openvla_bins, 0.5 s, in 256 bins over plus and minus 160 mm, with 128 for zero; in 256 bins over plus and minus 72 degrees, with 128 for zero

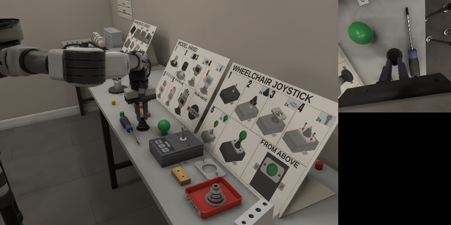R -105 17 1112, 3 90 43, -91 21 -36, 17. Base. Camera 541, -4 -90 -43

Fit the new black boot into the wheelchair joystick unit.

132 77 96 128 128 128 33 128 128 128
